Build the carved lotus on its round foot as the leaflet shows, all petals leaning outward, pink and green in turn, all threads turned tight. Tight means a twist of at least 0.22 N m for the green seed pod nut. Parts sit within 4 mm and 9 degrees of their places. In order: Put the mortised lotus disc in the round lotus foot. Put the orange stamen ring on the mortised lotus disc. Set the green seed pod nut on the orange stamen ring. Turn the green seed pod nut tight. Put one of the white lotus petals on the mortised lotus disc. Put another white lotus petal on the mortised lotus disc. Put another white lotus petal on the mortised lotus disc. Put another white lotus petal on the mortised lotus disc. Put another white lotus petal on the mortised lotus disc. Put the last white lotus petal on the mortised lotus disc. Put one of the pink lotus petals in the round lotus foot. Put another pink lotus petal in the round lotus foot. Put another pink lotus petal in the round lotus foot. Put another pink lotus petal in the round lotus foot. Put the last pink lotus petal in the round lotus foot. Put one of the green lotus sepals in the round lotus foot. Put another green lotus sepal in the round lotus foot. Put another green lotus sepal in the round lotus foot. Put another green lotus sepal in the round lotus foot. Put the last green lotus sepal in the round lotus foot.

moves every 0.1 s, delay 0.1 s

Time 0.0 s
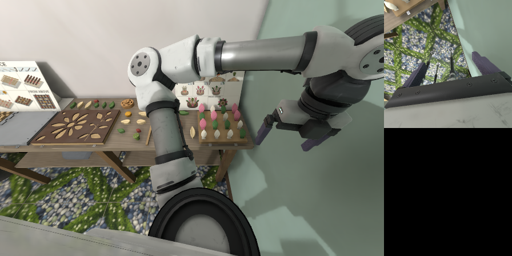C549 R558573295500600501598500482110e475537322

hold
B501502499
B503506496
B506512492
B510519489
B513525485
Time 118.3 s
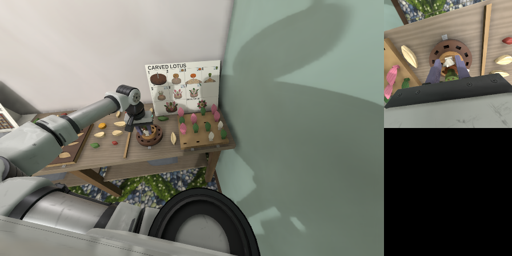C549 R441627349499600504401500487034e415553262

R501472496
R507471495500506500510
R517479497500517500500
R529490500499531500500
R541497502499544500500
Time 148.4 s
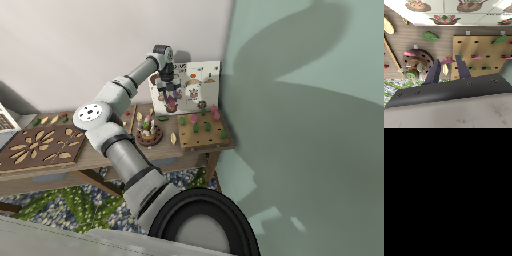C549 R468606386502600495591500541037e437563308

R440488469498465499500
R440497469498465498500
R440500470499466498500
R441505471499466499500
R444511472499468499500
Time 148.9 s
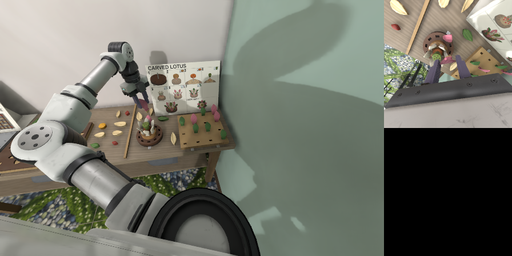C549 R434602370508600497544499590037e420560283

R457526478499475499500
R472540485500483499500
R488548492500491500500
R497547497
R502534500
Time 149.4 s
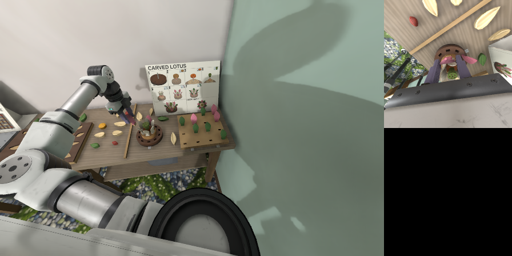C549 R420621362510599498518500598037e415570273

R502520500
hold
R500502500
hold
hold
R503504499
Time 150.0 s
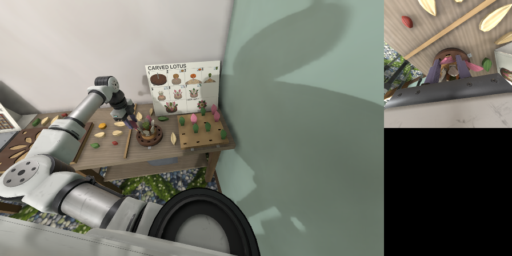C549 R421626362510600499518500598037e415572273

R505508498
R504511498
R501510499
R501510499500499502500
R501509499501499504500
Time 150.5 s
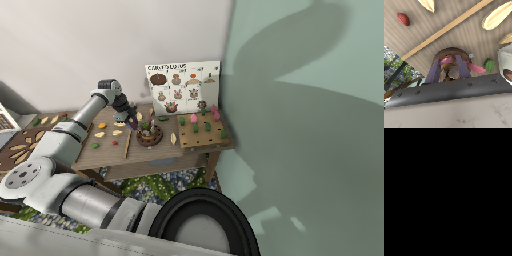C549 R422630362510600499518500598037e414574272

R502507500501500504500
R501505500
R501504500500500501500
R500502500500500501500
hold
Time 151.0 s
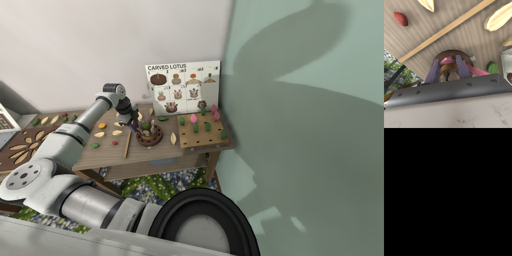C549 R423634362505600500517499598038e414575272

hold
R500500500500500500510
R500500500500500500506
hold
hold
hold
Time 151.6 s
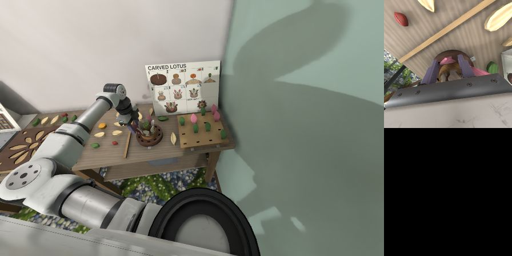C549 R423634362504600500517500598047e414574272

hold
hold
R500495500
R499488500
R498474501
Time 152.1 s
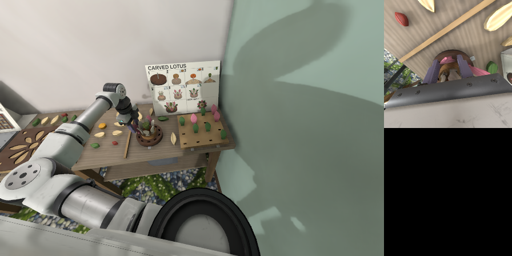C549 R423631362504600500517500598043e414573272

R499462502500502500509
R512461505500507500500
R528469507500514500500
R546483511499521500500e507496518
R558493514499526500500
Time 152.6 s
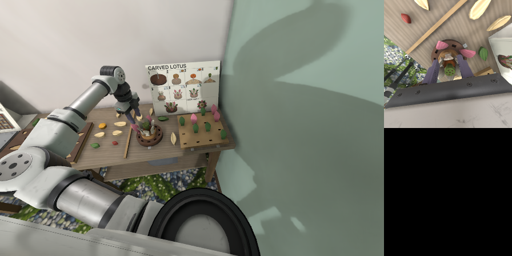C549 R430616364504600499531499595051e416566274

R565500515499529500500
R566500515500530499500
R566500515500530499500
R565500515500529499500
R565500515500529500500
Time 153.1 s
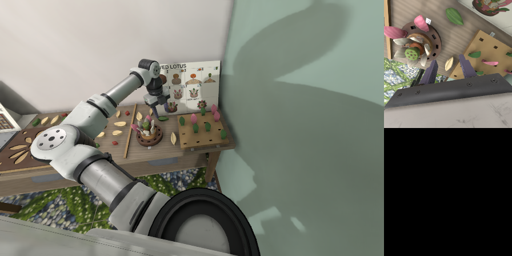C549 R463615371503600496574500567052e423566290

R565501515500529500500
R564508515500529500500
R561518514500527500500
R547530511500521500500
R532537507500514499500
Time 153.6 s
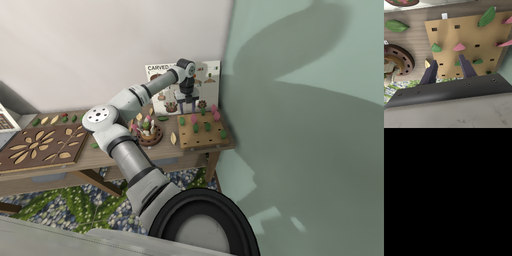C549 R496620379501600495598501522052e438568310

R515531504500507499500
R505520502
R500508500
hold
R500500500
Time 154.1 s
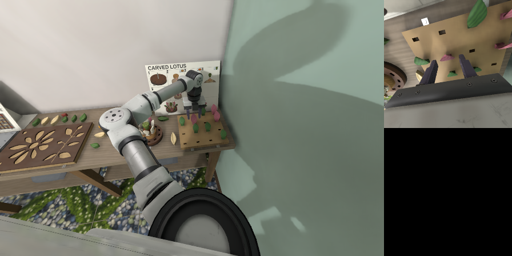C549 R502631380501600494599500513052e443574315

hold
R499501500
R499507500
R500512500501499501483
R500510501
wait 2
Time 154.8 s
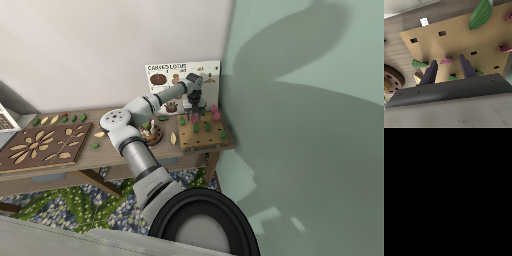C549 R502635380500600495599501514052e443575314

hold
R500500500500500500497
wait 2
R500495500500500500496
R500489500500500500509
R500475499
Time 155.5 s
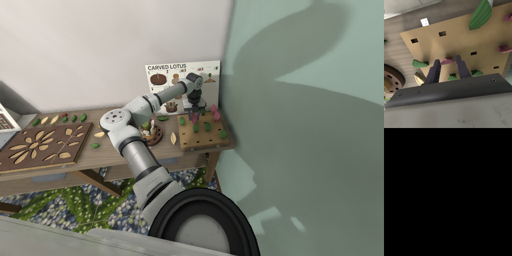C549 R502633380500600495599500514037e443574314

R497462498500498500500
R489452494499489500500
R477450487499477500500
R463452479499462499500
R452457473499452499500
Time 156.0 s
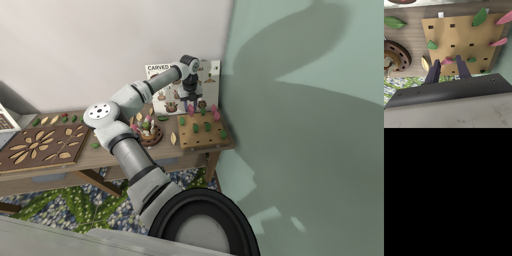C549 R493610375502600495590500544037e436563307

R447470470498446499500
R446484469498444499500
R445495469499444498500
R444499469499445499500
R444500470499445499500
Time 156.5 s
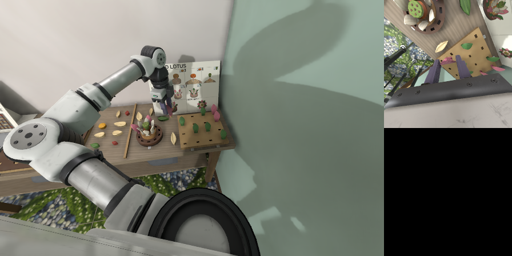C549 R467601361507600499522500597037e422557286

R445501470500444499500
R445507470500444499500
R446515471500446499500
R451528475500452499500
R461541480501460500500
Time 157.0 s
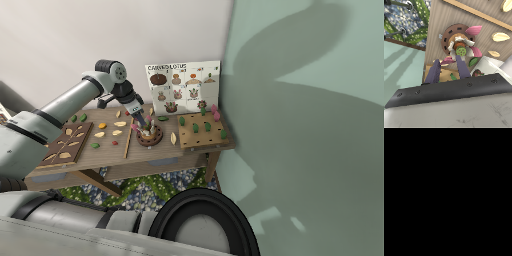C549 R439606346507600506431500572037e414555258

R476546489500475500500
R490543496500489500500
R498531500
R500518500
R500507500
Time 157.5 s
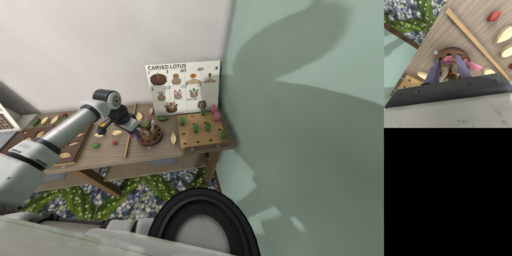C549 R430626342505600508412500548037e411563248

hold
hold
hold
R502504503500499500500
R503508505
R502510504
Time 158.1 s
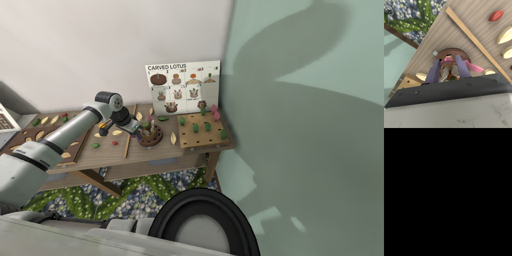C549 R431628343505600508412500547037e411563249

R500509501
R500509500499500501500
R501509501497500502500
R501508502496500502500
R500506501497500501500
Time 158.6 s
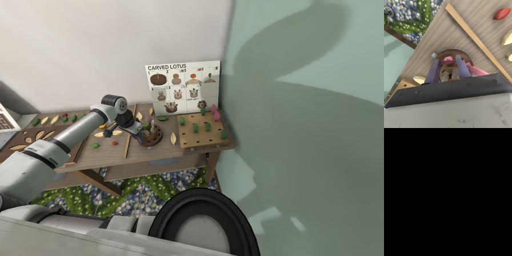C549 R431632344503600506412500547037e411565252

R500503500
hold
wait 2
R500500500500500500510
R500500500500500500506
hold
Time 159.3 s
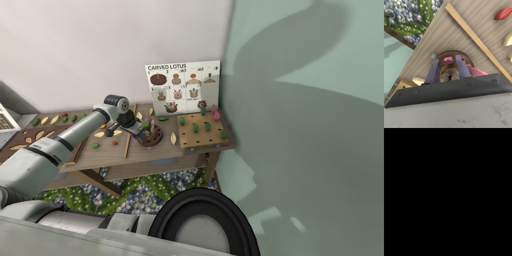C549 R431633344503600504412500547037e411565254

hold
hold
R500495500
R500487499e500498497
R499473498
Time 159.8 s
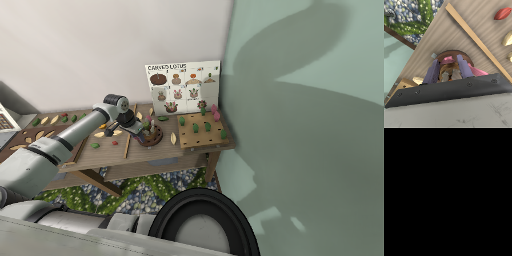C549 R431632344503600504412500547043e411565254

R502462498500503500509
R515461503500511500500
R531470510500521500500
R547484518499532500500
R558494524500540500500
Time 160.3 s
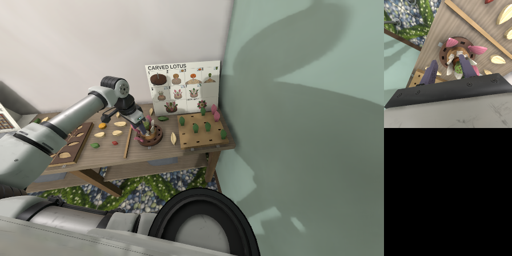C549 R440615346503600504424500565052e413558255

R563500526500543500500
R564501526500543500500
R564500526500543500500
R564500526500543499500
R563500526501543499500
